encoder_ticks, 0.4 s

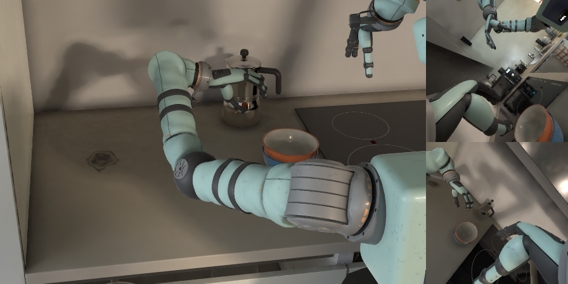R joints 143 39 -90 99 -106 95 -120, 401 52 1262, -1 0 -100, 100 0 -1, 81, tips 13 -10 103, 18 89 104, 3 90 105. L joints 58 40 -4 59 153 -118 -28, 561 221 1108, 1 -61 -79, 0 79 -61, 44, tips 13 -11 104, 17 -68 105, 3 -67 105. Torso joints 277. Camera -794 590 1820, 84 -18 -50, -19 -98 3
3678,2493,1020,3178,838,3133,684,81,13,-10,103,18,89,104,3,90,105,2710,2507,1999,2715,3786,703,1730,44,13,-11,104,17,-68,105,3,-67,105,277

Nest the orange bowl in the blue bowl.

done
